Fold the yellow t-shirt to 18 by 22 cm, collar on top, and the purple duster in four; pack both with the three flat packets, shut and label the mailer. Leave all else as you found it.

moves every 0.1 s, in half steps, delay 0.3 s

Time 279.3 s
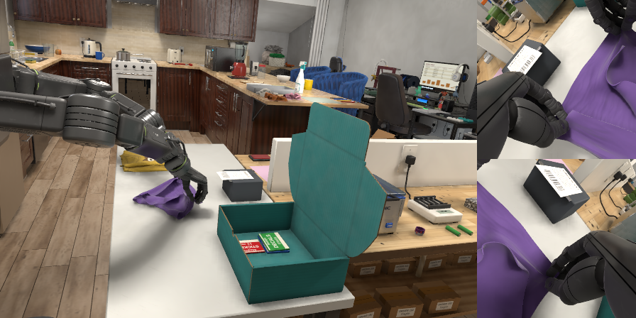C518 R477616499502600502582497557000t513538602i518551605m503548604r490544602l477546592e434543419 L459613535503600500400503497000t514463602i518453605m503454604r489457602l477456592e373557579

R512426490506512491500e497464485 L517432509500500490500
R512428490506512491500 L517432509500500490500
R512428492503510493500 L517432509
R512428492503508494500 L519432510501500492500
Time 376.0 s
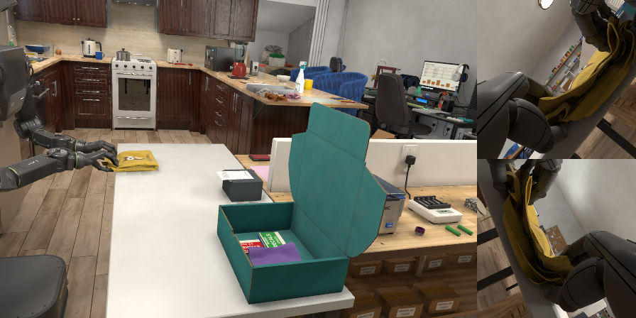C518 R390628577573564523537435567007t514534601i517554605m503552604r490550602l477552592e328608479 L379629606573564523433574505007t514466601i517445605m503446604r490448603l477447592e272614645

Rt500500501r500497500 Lt500498500i500506498m500504499r500503499
Rt500499500i500496499l500498500 Lt500500501i500504499m500503500r500503499
Rt499499501m500498500 Lt500501501i500503500m500502500l500501500
Rt499499500i500498500l500499500 Lt499501501i500502500
Rt499499500r500499500 Lt499501500r500502500l500501500
Rl500499500 Lr500502500l500501500
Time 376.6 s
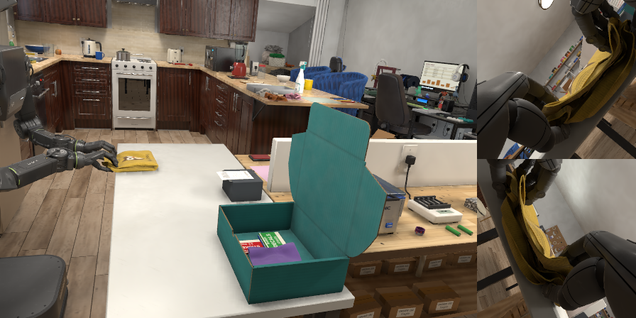C518 R390628577573564523537435567009t514531603i518553605m503551605r489548602l477550592e328608479 L379629606573564523433574505009t514469603i518446605m503448605r490450602l477450592e271614645

Rr500499500 Ll500501500
hold
Lt499499500
Rt500500501 Li500501500
hold
Lt500499500
Rr500499500l500499500
Rt499502499i500498500
Rm500498500
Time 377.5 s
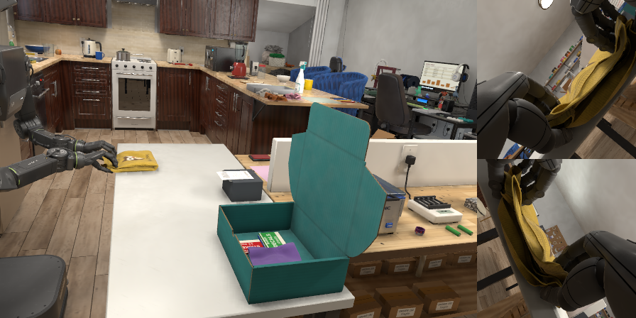C518 R390628577573564523537435567012t513527604i518553606m503550606r489545602l476547592e328608479 L379629606573564523433574505014t513474604i518447605m503448605r489453602l477452592e271614645

Rr500499500
hold
Rt500501500
Lt500496499i500503500m500502500
Rm500500499r500502500l500502500 L500498500t500491498i500505499m500503500
R500498500t500503499i500497499m500498499r500503500l500503500 Lt501485496i500508498m500505499
Rt501511497i500493498m500496499r500499500l500499500 Lt502479492i499512496m501507498r500502500l500501500
Rt501519493i500489496m500494498 Lt502479491i499513495m501508497l500502500
Rt502523490i499487495m501493497 Li499514495r500503499
Ri499486495 L498500500r500503499
R498500500
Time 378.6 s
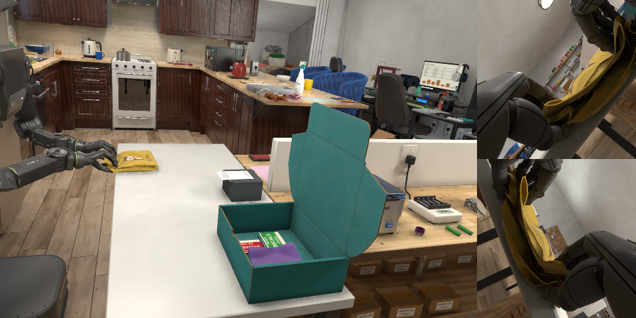C518 R390628577573564523537435567008t513530604i518552605m503549606r489546603l476548592e328608479 L379629606573564523433574505007t514467603i517447606m503449606r489452603l477452592e272614645

Rt502518492m500492497 L498498500
R498498500t502518492
Rr500499500l501499500 Lm500508496
Rt502519492
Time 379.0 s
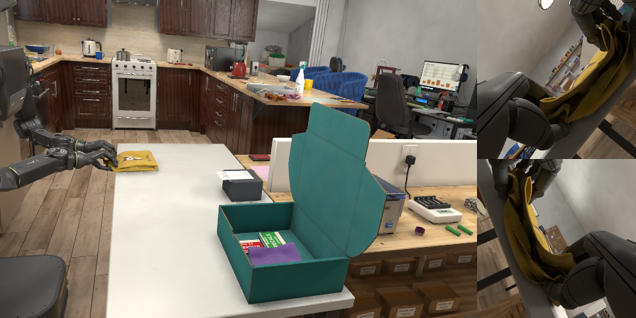C518 R390628577573564523536435567005t513533603i517552605m504550606r489545603l476546592e328608479 L379628606573564523433574505006t514467603i517448605m504449606r489453603l477453592e272614645

R498498500m500491496 L498498500
Lt502482492m500508497
Ri499485495r500499499
Rt502519491r500498499l500499500 L500498500
Li500514495l500501500
hold
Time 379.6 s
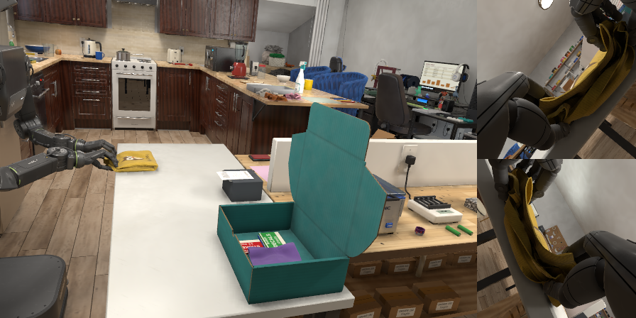C518 R390627577573564523537435567005t513534603i517552606m503550606r489544603l477545592e329608479 L379628606573564523433574505005t514467603i517448605m503450606r489453603l477453592e272614645

R500498498 Lt502481491
Lr501503499
hold
R500492500 L500492502
R500484500 L500482502
R504472501 L504468503
R506460503m501490496 L507456503
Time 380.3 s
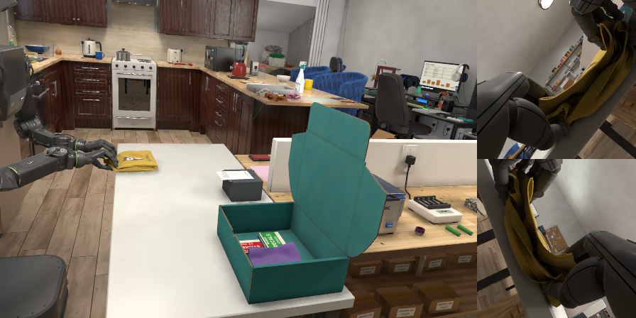C518 R390627577573564523537435567004t513534603i516552606m503550606r489543602l477544592e329608479 L379628606573564523433574505005t514467603i517448605m503450606r489453603l477454592e272614645

R509452504 L511450504
R511446504i500485494 L513446505
R513446505 L517444505
R517444505500500500500e540484503 L517444505500500500500
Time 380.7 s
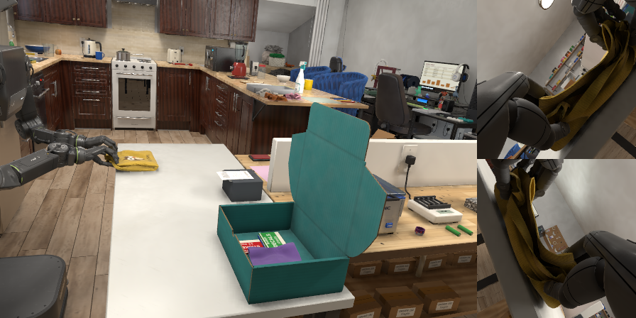C518 R391622577573565523537435567004t513534603i516552606m503550606r489543602l477544592e331607479 L380622607573565523433574505005t514466603i517448605m503450606r490454603l477454592e273614645

R519446506500500502500 L519444506500500502500
R521446506 L523444506e542494514
R523446508500500502500 L525446509
R525446509500500502500 L525446509500500502500
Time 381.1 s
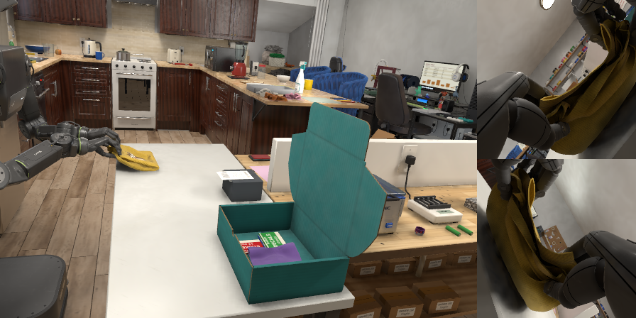C518 R393614578573565523537435567004t513534603i516551606m503550606r489543602l477544592e335606479 L383614608573565523433574505005t514466603i517448605m503450606r490454603l477454592e276614646

R527448509500500502500 L525448509
R529448509500500502500 L527448509498500502500
R529448509500500502500 L529450509498500502500
R529450509499500504500 L529450509497500504500
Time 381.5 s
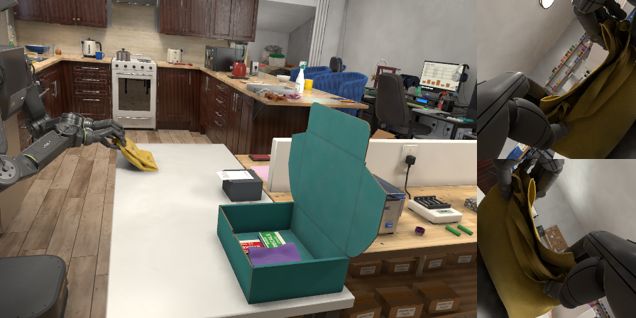C518 R398604580572566522538436567004t513534603i516551606m503550606r489543602l477544592e344603481 L388605609572566522431573504005t514466603i517448605m503450606r490454603l477454592e285613648

R531450510499500504500 L529452509499500504500
R531452510497500504500 L531452510499500504500
R533452510497500504500 L531452510499500504500
R533452510499500504500 L533452510499500506500
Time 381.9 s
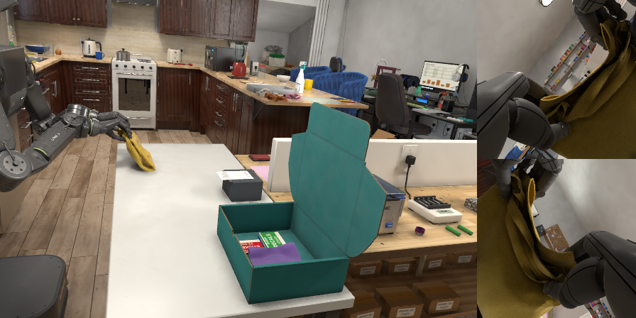C518 R403597581571567522539437567004t513534603i516551606m503550606r489543602l477544592e349600483 L392598610571567522430572504005t514466603i517448605m503450606r490454603l477454592e291612649

R533452510499500506500 L533452510e559478509
R535452511 L535454511497500504500
R535454511499500504500e543468518 L536454513497500504500
R537456511499500504500 L536456513497500504500
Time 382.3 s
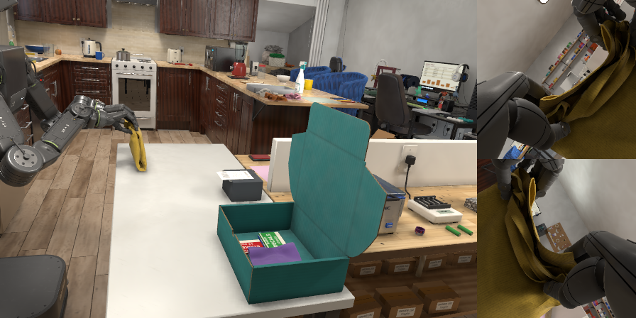C518 R409589583568570521541439568004t513534603i516551606m503549606r489543602l477544592e358596487 L398589612568570521428569503005t514466603i517448605m503450606r490454603l477454592e302609650

R535458511499500504500 L535458511499500504500
R533462510499500504500 L531462510499500504500
R525470509499500504500 L525468509499500504500
R519478506 L519476508
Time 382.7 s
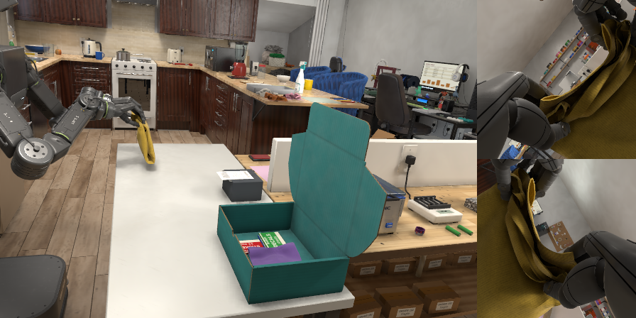C518 R414583585567572521542441568004t513534603i516551606m503549606r489543602l477544592e363592489 L404583614567572520427568502005t514467603i517448605m503450606r490454603l477454592e308606650

R511484504 L511484504
hold
hold
hold
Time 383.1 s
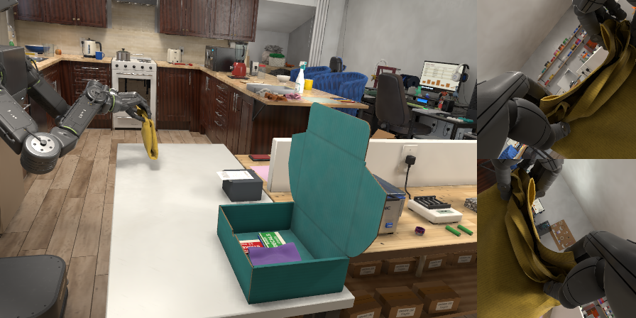C518 R419578586565573520544442569004t513534603i516551606m503549606r489543602l477544592e368588492 L409578616565573520425566502005t514467603i517448605m503450606r490454603l477454592e315602650

hold
hold
hold
hold
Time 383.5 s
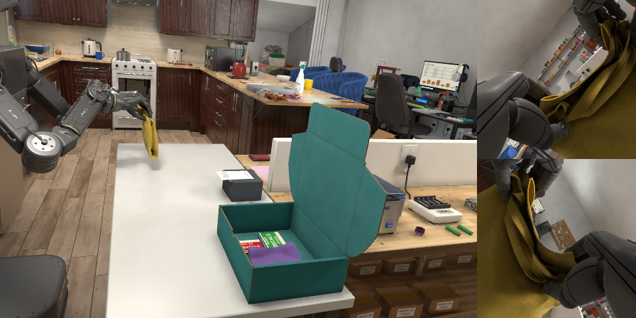C518 R419578586565573520544442569004t513534603i516551606m503549606r489543602l477544592e369588492 L409578616565573520425566502005t514467603i517448605m503450606r490454603l477454592e316602650

hold
hold
hold
hold
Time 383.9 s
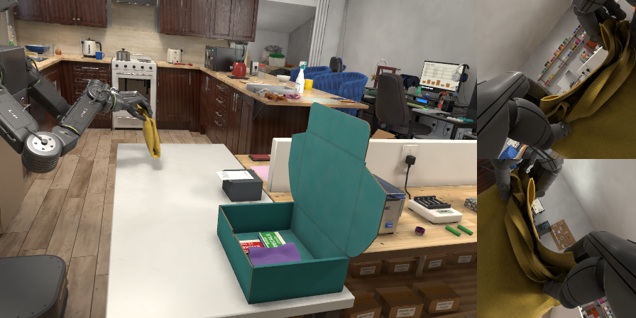C518 R419578586565573520544442569004t513534603i516551606m503549606r489543602l477544592e369588492 L409578616565573520425566502005t514467603i517448605m503450606r490454603l477454592e316602650

hold
hold
hold
hold
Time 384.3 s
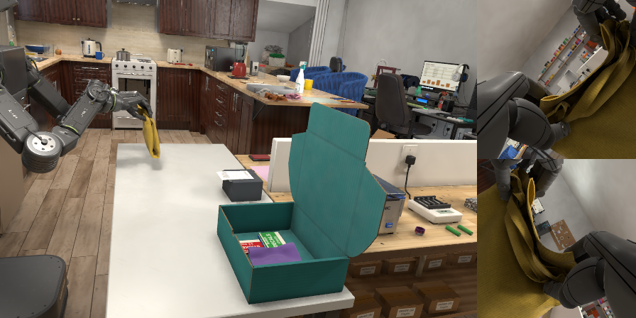C518 R419578586565573520544442569004t513534603i516551606m503549606r489543602l477544592e369588492 L409578616565573520425566502005t514467603i517448605m503450606r490454603l477454592e316602650

hold
R500494500500504502500 L504494501500502502500
R502488502499506504500 L509488504499506504500
R506480503499510506500 L517480507499510506500
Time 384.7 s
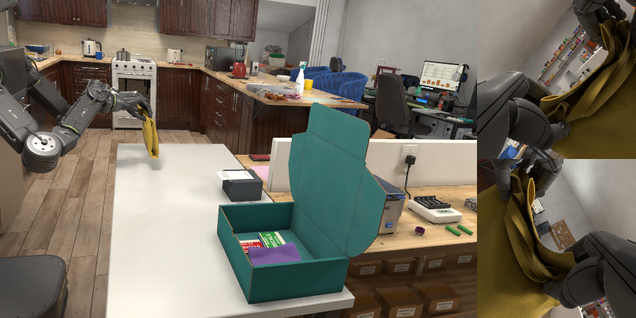C518 R419578586565573520544442569004t513534603i516551606m503549606r489543602l477544592e369588492 L409578616565573520425566502005t514467603i517448605m503450606r490454603l477454592e316602650

R509474506499514508500 L522474510499514508500
R511468506499518508500t503520491 L526468511499516508500
R509468506498518510500 L526468511498518510500
R509468506498518510500 L527468509498518510500
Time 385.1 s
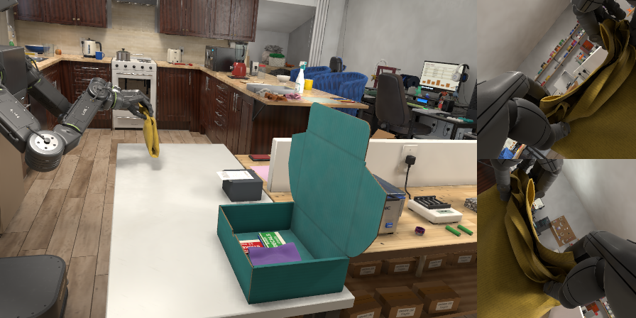C518 R420576586564575518548443567004t513534603i516551606m503549606r489543602l477544592e370587494 L411576616564575518424564505005t514467603i517448605m503451606r490454603l477454592e317600651

R506470509498516510500e528470538 L527470509498518510500
R499468518499514508500e553410510 L527472509498518510500
R502472511496516509500e569344480 L525474509498518510500
R503478505498518510500e565312469 L523476508498518510500
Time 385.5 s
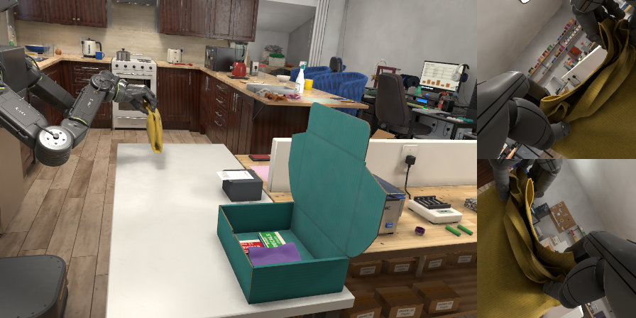C518 R422571587561578511557447563004t513533603i516551605m503549606r489543602l477544592e373585501 L416571618561578511421560512005t514467603i517448605m503451606r490454603l477454592e322595655

R508484491498522512500e547306478 L521480506499518508500
R508486489500522512500e527332495 L521482506499518508500
R508484491502522511500e513356505 L521484506500518508500e513478508
R503484496502520511500e505380515 L521486506502518509500e518464514
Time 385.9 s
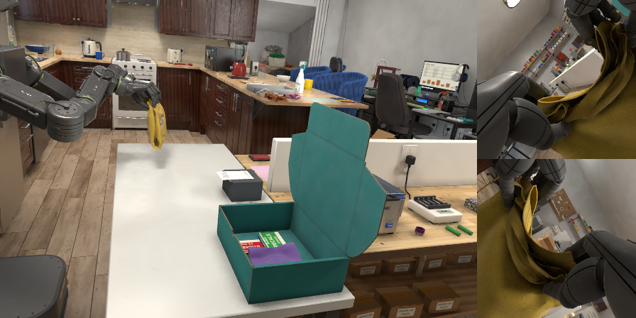C518 R422568590558581505565450558004t512533603i516551605m503549606r489543602l477544592e383566501 L420568619557582504419555520005t515467603i517448605m503451606r490454603l477454592e326588658

R502486498502518511500e499396524 L519486506502518509500
R500486502502518511500e495406526 L519488506502518509500
R500486502502518509500e492418529 L519488506502518509500
R497488504502518509500e490426531 L519488506502518511500
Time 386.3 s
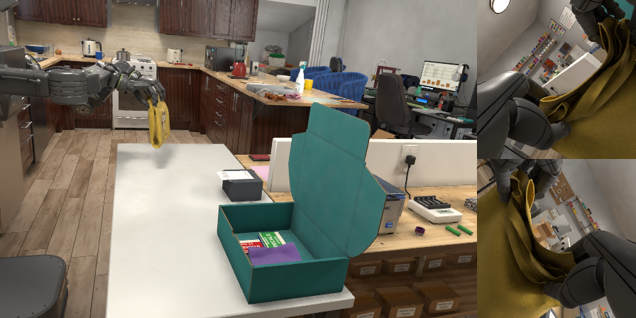C518 R423566589553585498575455549004t512533603i516551605m503549606r489543602l477544592e386537502 L424566620553585498419551530004t515467603i517448605m503451605r490454603l477454592e330582661

R499488504502518509500e490436533 L520486504502518509500m501507497
R499488504502518509500e489444535 L518488503502518509500
R497488504502520511500e488448532 L518488503502518509500
R497488504502520511500e487454534 L518490503502518509500
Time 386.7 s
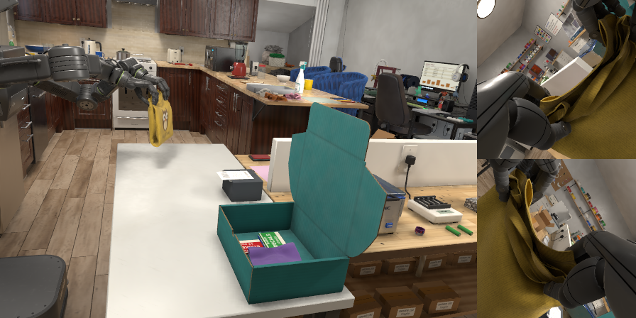C518 R423564589548587495581458541004t512533603i516550605m503549606r489543602l477544592e385527505 L427564620548588495420546538004t515467603i517449605m503451605r490454603l477454592e332578661

R497490506502518509500e487458534 L518490501502518509500
R499490506502518509500e487462534 L516490501502518509500
R497490506502518509500e487466534 L516490501502516509500
R497490507502518509500e485468534 L516490501504516509500
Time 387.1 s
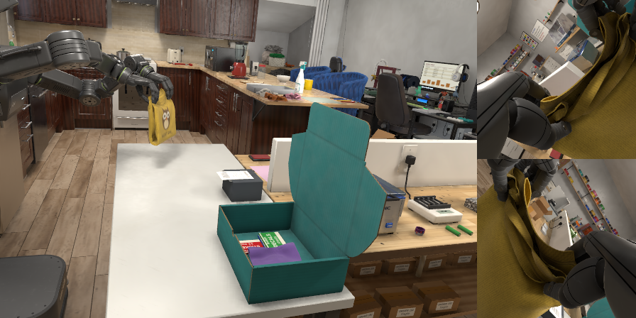C518 R423563590543590491587462531004t512533604i516550605m503549606r489543602l477544592e383517510 L431563621543590491422542546004t516467603i517449605m504451605r490455602l477454592e335573661

R497492507502518509500e485470534 L516490501502518509500
R497492507502518509500e485474534 L514492501502518509500
R497492507502518509500e487476534 L514492501502518509500
R497494507502518511500e488480532 L514494499502518509500
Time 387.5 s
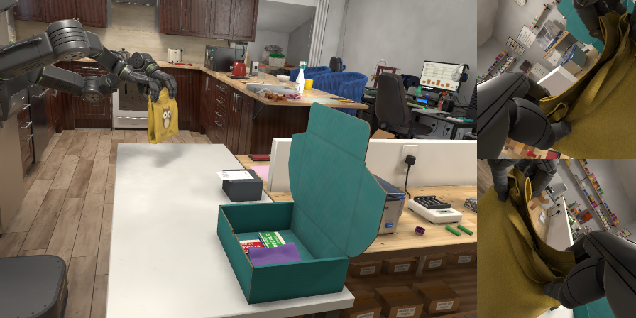C518 R423562591537592489591466522004t512533604i516550605m503549606r489543602l477544592e381511516 L433562621537592489425537555004t516467603i517449605m504452605r490455602l477454592e339568659

R497494506504518511500e487480534 L513494498504518509500
R497496507504518509500e485482534 L513494496504518509500
R497494507502518509500e485484534 L511496496504516509500e522456478
R497494507502518509500e488488532 L511496496502516509500e520454481
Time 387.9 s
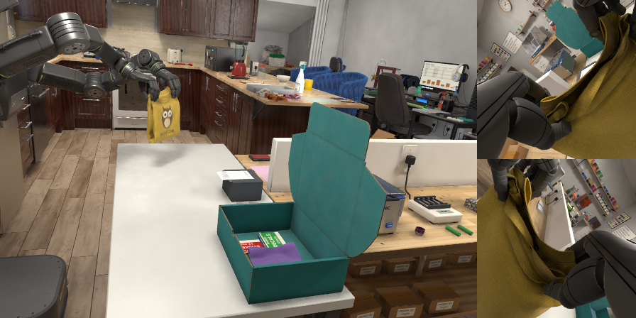C518 R423561592531594486595471512004t512533604i516550605m503549606r489543602l477544592e379507521 L436561621531594486429532563004t516467603i517449605m504452605r490455602l477454592e343563656

R497496507503516507500e491490529 L508496500503514507500e519456485
R497498506503512507500e489490524 L504496499501512506500e515464485
R497498504501508504500 L502496498501508504500
hold
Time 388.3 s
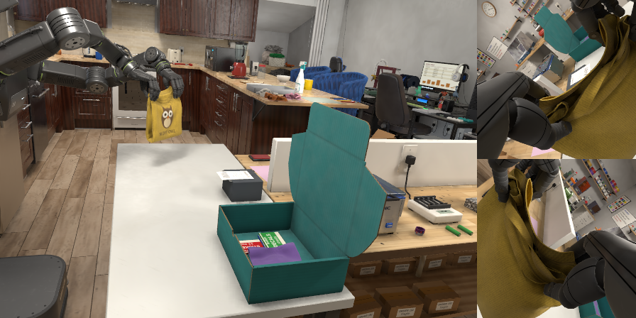C518 R423560594524596485597476502004t511532604i516550605m503549606r489543602l477544592e376504526 L438561621524596486434527570004t516467603i517449605m504452605r490455602l477454592e347556653

hold
R498498498500502500500
hold
hold
